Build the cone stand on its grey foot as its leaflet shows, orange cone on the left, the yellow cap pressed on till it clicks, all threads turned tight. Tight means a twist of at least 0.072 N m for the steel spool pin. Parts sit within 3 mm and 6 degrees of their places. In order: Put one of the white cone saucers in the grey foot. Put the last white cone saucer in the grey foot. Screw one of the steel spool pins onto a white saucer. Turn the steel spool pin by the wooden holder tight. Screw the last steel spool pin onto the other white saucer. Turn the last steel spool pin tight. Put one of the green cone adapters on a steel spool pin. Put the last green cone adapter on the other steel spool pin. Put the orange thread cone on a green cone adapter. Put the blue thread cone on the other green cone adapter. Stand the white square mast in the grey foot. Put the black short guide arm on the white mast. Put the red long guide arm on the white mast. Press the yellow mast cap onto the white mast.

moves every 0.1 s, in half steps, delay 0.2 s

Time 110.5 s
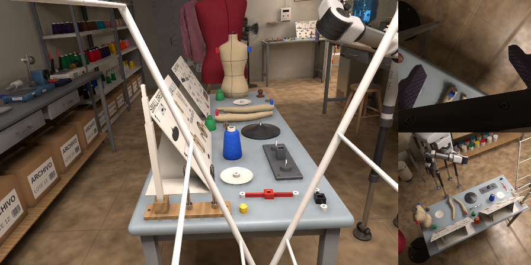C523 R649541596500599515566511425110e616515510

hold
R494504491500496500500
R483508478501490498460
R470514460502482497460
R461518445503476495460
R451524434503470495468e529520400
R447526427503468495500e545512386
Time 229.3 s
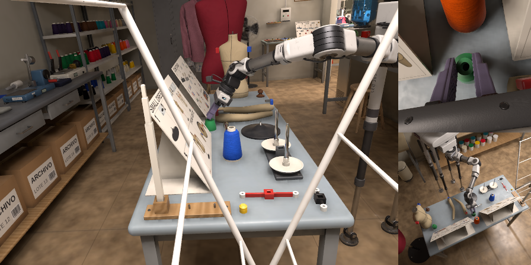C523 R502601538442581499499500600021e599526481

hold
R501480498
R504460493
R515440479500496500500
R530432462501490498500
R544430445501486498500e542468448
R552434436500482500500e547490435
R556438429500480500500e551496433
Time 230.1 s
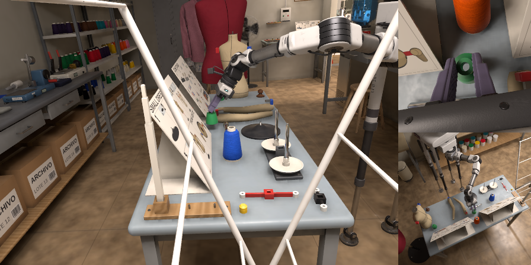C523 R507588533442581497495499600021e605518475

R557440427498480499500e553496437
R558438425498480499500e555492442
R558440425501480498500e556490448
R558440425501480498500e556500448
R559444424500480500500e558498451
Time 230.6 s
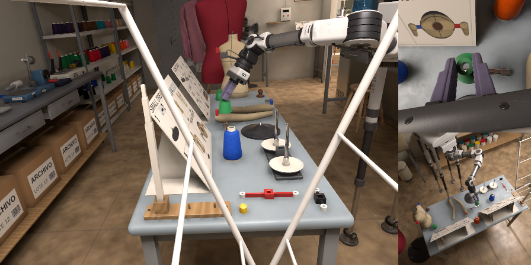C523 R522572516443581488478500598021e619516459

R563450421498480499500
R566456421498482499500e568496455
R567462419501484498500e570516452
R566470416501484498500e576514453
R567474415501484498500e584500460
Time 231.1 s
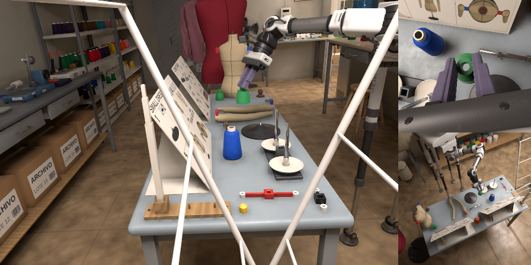C523 R538559497446581478463500593021e636516446

R569478416498484499500e585498466
R564490424498486499500
R552502438500490500500
R535514458500494500500
R519520477501496498500
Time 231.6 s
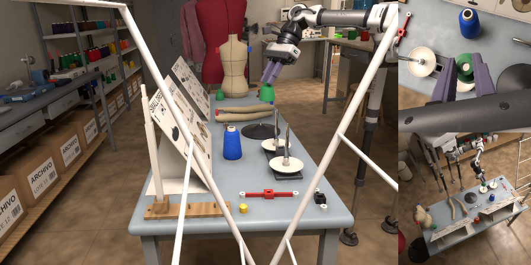C523 R555554477449582472451500587021e657518438

R506514490
R502506497
hold
hold
R501512503497500501500
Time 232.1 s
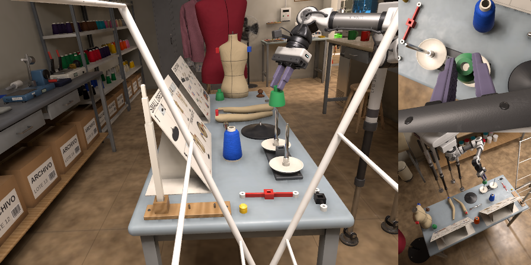C523 R559557472451582471449500586021e660519437

R502524504496500502500
R501538503
R500548500
R499552502
R500546500
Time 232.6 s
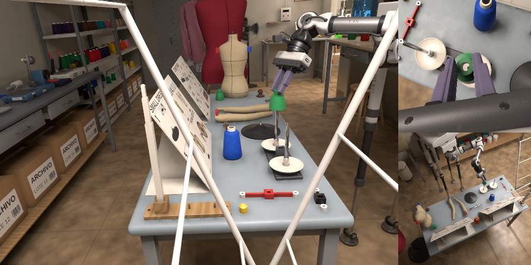C523 R559563472450581470449501586021e660522436

R500534500
R500528500
R500534500
R500544500
R500560500
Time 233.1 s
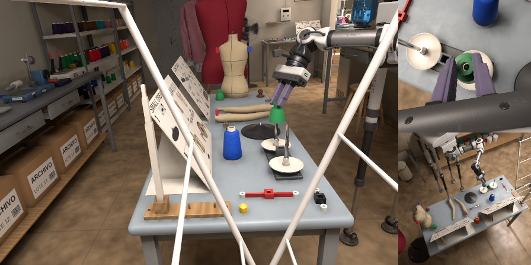C523 R559573472450581470449501586021e659526435

R500572500
R500568500
R500554500
R500536500
R500526500
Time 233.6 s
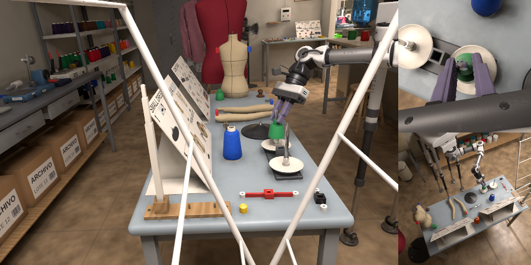C523 R559590472450581470449501586021e658534434

R500520500
R500516500
hold
R500504500
hold
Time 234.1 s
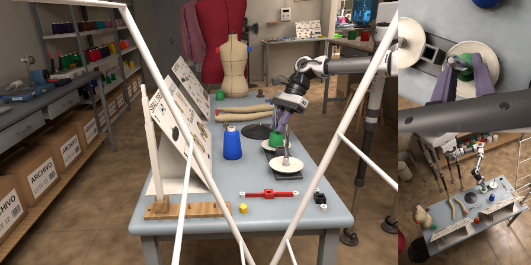C523 R559594472450581470449501586021e657537434

hold
R500504500498500499515
hold
hold
hold
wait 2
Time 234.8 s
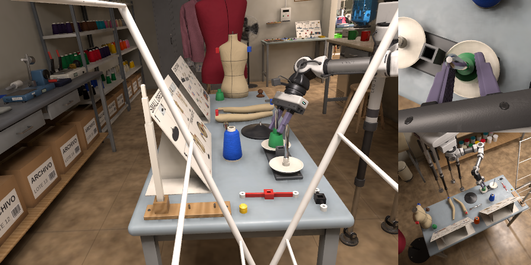C523 R559595472450581469449501586036e657537434

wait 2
R510484506
R522464514
R533444527500502500500
R533436542500506500500
R517448572500516500500e486462508
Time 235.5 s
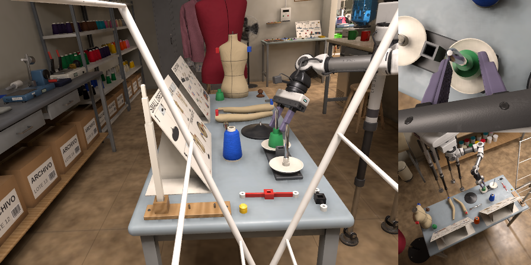C523 R563588475450581469450501586036e659534434

R498466598499526502516
R482484616499532502500
R477492620499534502500
R473496620501536503500
R472498617501536503500
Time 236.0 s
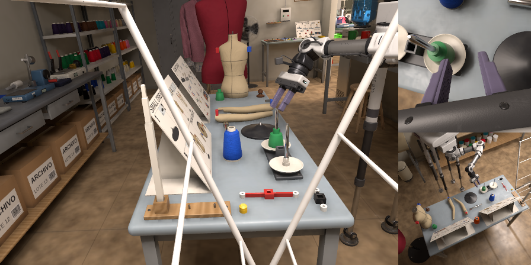C523 R563580496444580479466502594036e647528438

R472502617502536501500
R471504619502536501500
R469504618501536503500
R469504618501536503500
R470504616501536503500e432506552
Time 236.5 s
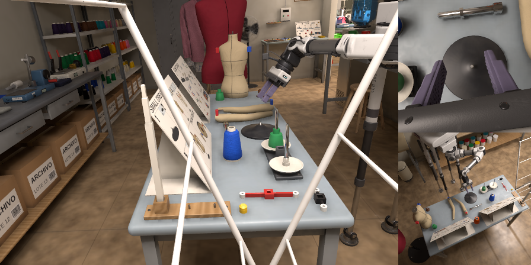C523 R555580526439579498498501600052e627530449

R470504616501536503500e435502559
R470506616501536503500
R470506616502536504500
R470506616502536504500
R470506616502536504500
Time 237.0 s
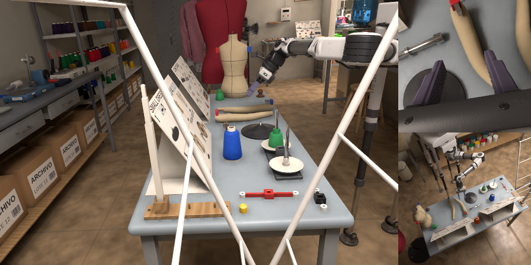C523 R546582556440578517529501596052e610532464

R470508616502536501500
R472508614502536501500
R472508614503534502500
R472508614502534504500
R472508614502534504500e465514582
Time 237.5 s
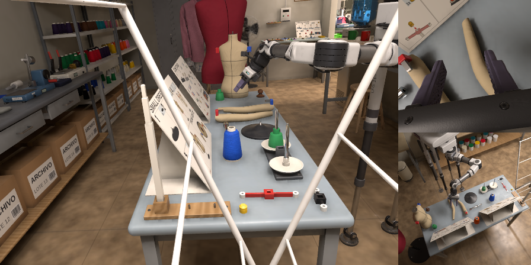C523 R538583586447577536557501582052e597537482

R472508614502534501500
R473508612502532501500
R473508612503532502500
R473510612503534502500
R473512612503534502500
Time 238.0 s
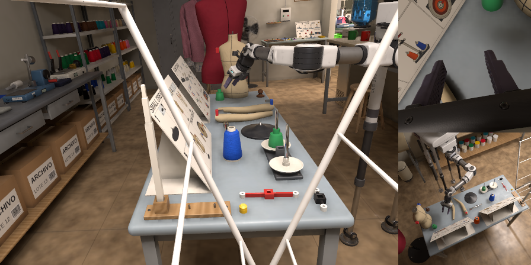C523 R530585618460575552581501559052e589541506

R473514612502532501500
R472516610502530501500
R476522596502528501500
R480526577504522500500
R487526551503514499500
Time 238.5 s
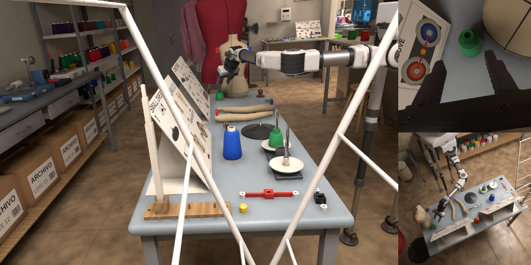C523 R522589646477574563594501534052e589549537

R491526530502508501500
hold
R496506502
R498500499500500500500
hold
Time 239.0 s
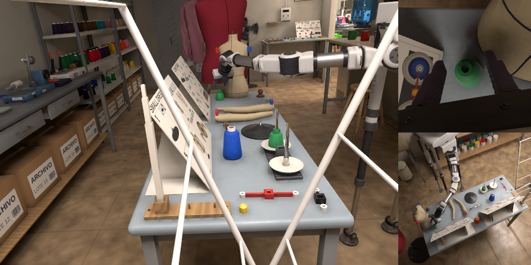C523 R520594654481573565596501527052e592553549

hold
R498510499
R495518497502500501484
R497526498
R498524499
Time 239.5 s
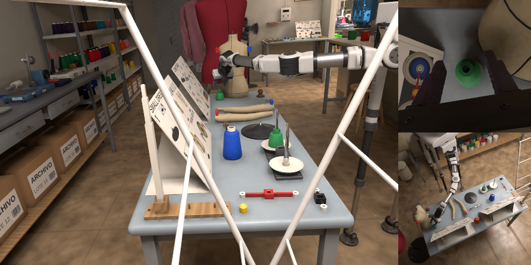C523 R520595653481573566596501527052e592554549

R500520500
R500514500
R500508500
hold
hold
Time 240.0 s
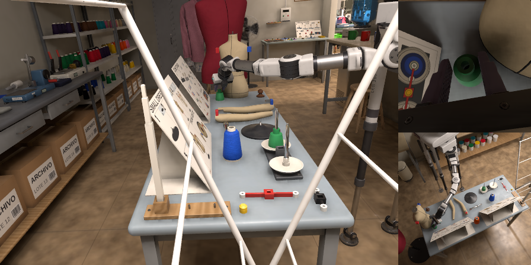C523 R520600653481573566596501527036e592556549

R500500500500500500464
hold
hold
hold
hold
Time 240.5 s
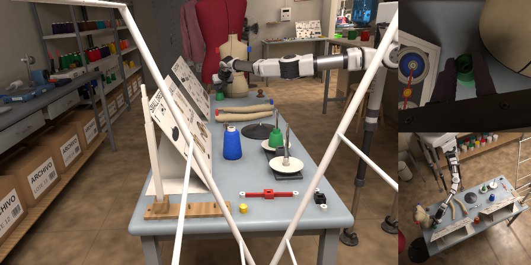C523 R520600653481573566596501527021e592556549

hold
R499480497
R500460488500496500500
R503446462500490500500
R508448434500484500500
R508452411501480498500
R513458400501478498500
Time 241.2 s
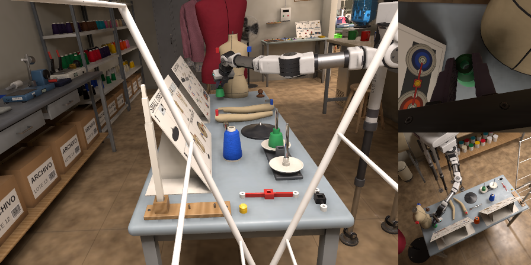C523 R520591646476573564594501533021e589551537

R514464391501476498500
R515468389500474500500
R515470389500474500500
R515472389498474499500
R515472389499474497500
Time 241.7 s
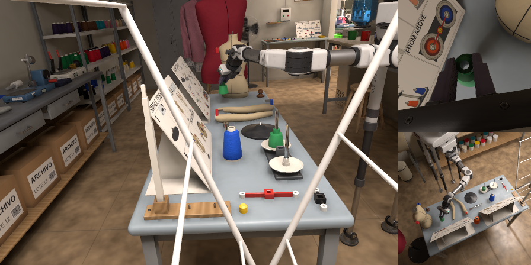C523 R525581617462572558584501555021e588542507

R513472388501472498500
R513472388500472500500
R514472386500472500500
R516472387498474499500
R516472387498472499500
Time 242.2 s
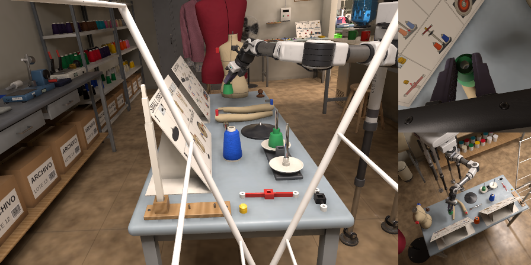C523 R530574588449572547568500573021e597534483

R516472387500472500500
R514472386500472500500
R514472386501472498500
R516470387500472500500
R516472387500472500500
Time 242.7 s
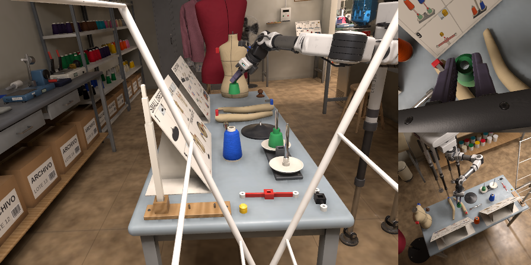C523 R535567559440572533548500588021e611528463

R517472386498470499500
R517474386499470497500
R519474387500472500500
R517476386500472500500
R517476386500470500500
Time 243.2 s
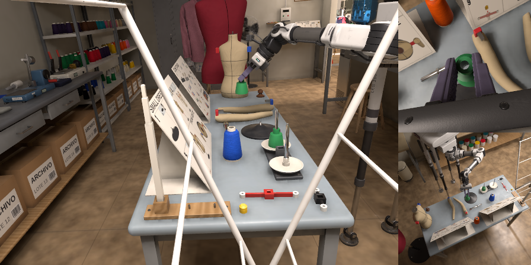C523 R539561533434573519527500596021e628524449

R520480385498470499500
R520480385498472499500
R518482384500472500500
R520484385500472500500
R520488385500472500500
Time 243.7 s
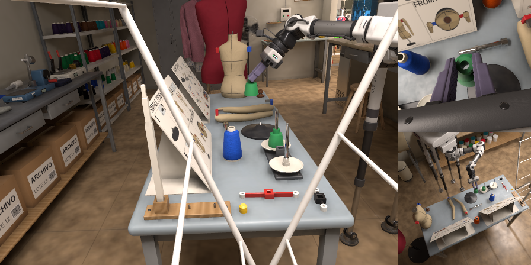C523 R545556501431573500500500600021e647522440

R520488385500472500500
R521490383500472500500
R521492383498472499500
R521492383498472499500
R521494383500472500500
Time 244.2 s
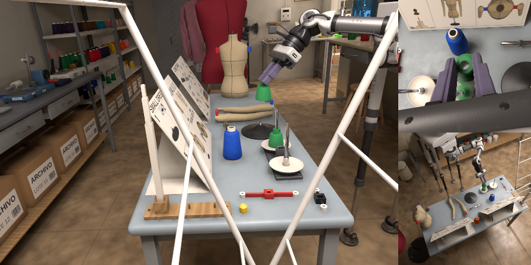C523 R551553475433573485478500598021e664523435

R521500383500472500500
R521504386500472500500
R518508398500474500500
R517512416500480500500
R511518444500486500500
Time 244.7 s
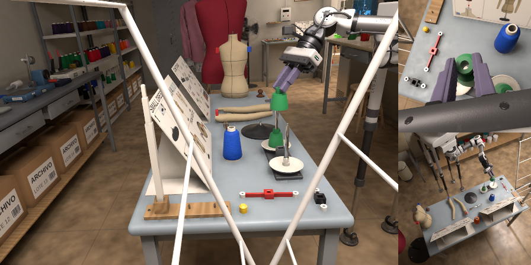C523 R557553446439573469455500589021e676524434

R508520465498492499500
R502512485498496499500
R500504496
hold
hold
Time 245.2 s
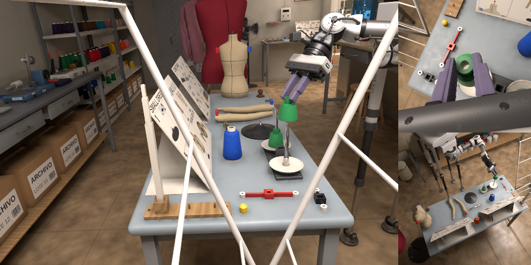C523 R559557437441573465449500586021e678526433

R501512503
R502526504499500502500
R502542504
R501550503
R499550502e502516497
R500546500e501512498
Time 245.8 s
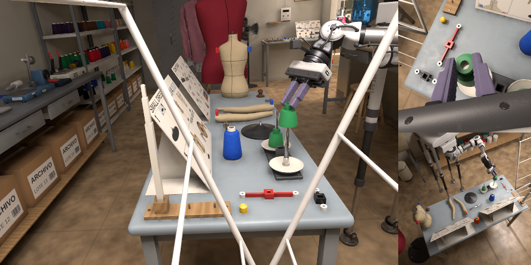C523 R559565438441572464449500586021e678530433

R503536499e501514498
R502528501
R500532500
R499544502
R499562502
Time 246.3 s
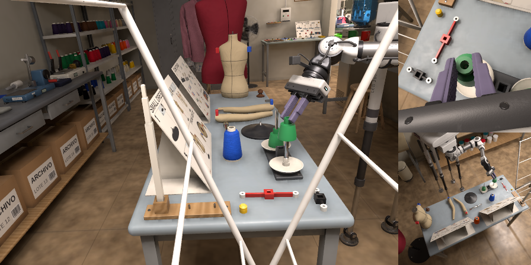C523 R559575438441572464449501586021e679534432

R501572503
R501570503
R501556503
R501538503
R501526503
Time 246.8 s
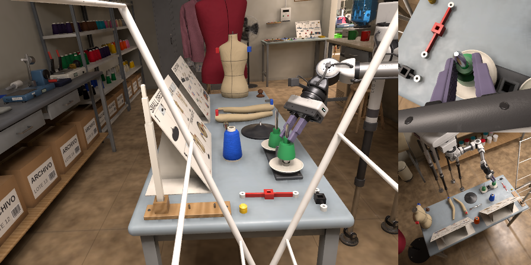C523 R559589438441572464449501586021e678543431

R499520502
R499516502
hold
hold
R499504502500500500515
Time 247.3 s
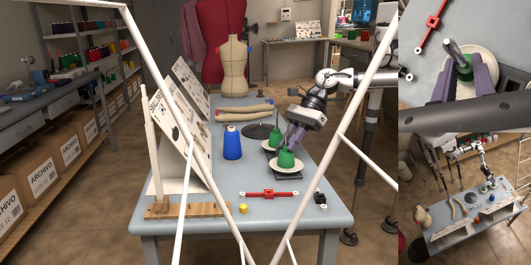C523 R559594438441572464449501586021e678546431

hold
hold
hold
hold
hold
hold
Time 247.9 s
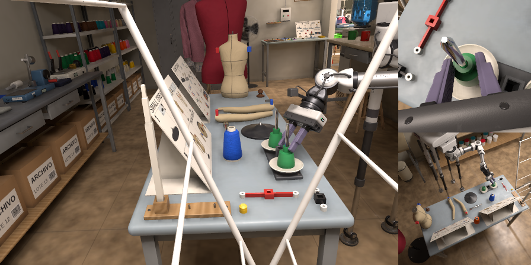C523 R559594438441572464449501586036e678547431

hold
R513484506
R527466514
R542446524e534458502
R548432532501500498540e538452503
R541418544501500498540e526446504
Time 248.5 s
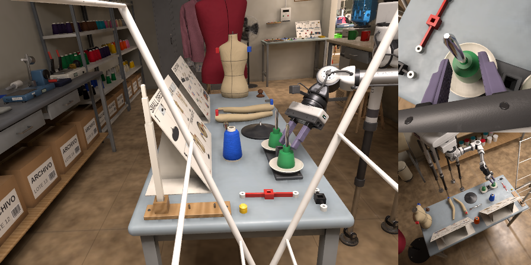C523 R563588441441572464449501586036e682542431

R527410555500500500540e506444506
R505414567500502500540
R484422579501506498528
R465442591502512497500
R450464599502516497500
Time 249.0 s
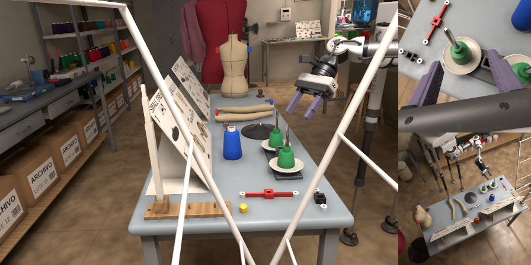C523 R568567456440572465450501587081e681529433

R441486600502516497500
R433498597501516498500
R428508594502514497500
R425514590502512497500
R425518587502508497500
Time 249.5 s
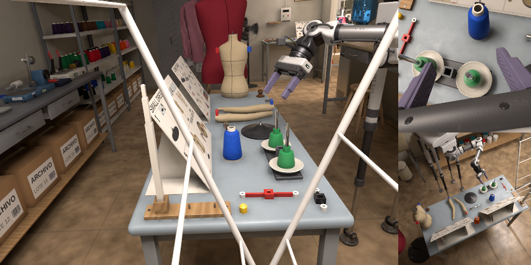C523 R552563480439575475462500593080e655524437

R425520587502504497500
R424522585500502496500
R424524585
R425526583
R427526584
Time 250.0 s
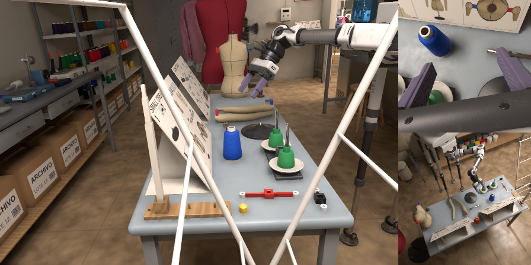C523 R534568500441577478466501594080e627524450

R425528583500502500500
R422528584500506500500
R419524581502508501500
R415518579502510501500
R411514574501510503500
